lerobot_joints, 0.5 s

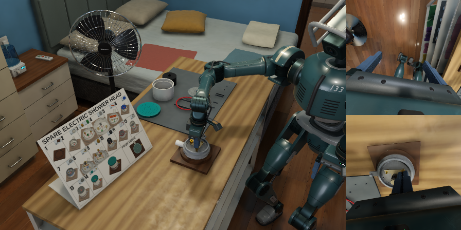R joints 83 37 -79 78 -97 96 -84, 550 -225 894, 0 -1 -100, 83 56 -1, 4. L joints 135 52 -123 102 -64 90 -125, 436 276 1037, 0 0 -100, 22 -98 0, 110. Torso joints 326. Base. Camera 1212 490 1802, -47 -63 -61, -80 60 0
{"right_j1.pos": 83.1, "right_j2.pos": 36.9, "right_j3.pos": -78.5, "right_j4.pos": 77.8, "right_j5.pos": -97.5, "right_j6.pos": 96.4, "right_j7.pos": -84.1, "right_grip.pos": 3, "left_j1.pos": 135.3, "left_j2.pos": 52.3, "left_j3.pos": -122.8, "left_j4.pos": 102.4, "left_j5.pos": -63.9, "left_j6.pos": 89.6, "left_j7.pos": -125.1, "left_grip.pos": 100, "t1.pos": 325.6, "forward.pos": 0.0, "left.pos": 0.0, "turn_left.pos": 0.0}

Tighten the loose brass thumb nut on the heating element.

{"right_j1.pos": 82.7, "right_j2.pos": 36.8, "right_j3.pos": -79.2, "right_j4.pos": 77.4, "right_j5.pos": -97.4, "right_j6.pos": 95.4, "right_j7.pos": -103.6, "right_grip.pos": 6, "left_j1.pos": 135.1, "left_j2.pos": 52.2, "left_j3.pos": -122.8, "left_j4.pos": 102.2, "left_j5.pos": -63.9, "left_j6.pos": 89.5, "left_j7.pos": -125.2, "left_grip.pos": 100, "t1.pos": 325.6, "forward.pos": 0.0, "left.pos": 0.0, "turn_left.pos": 0.0}
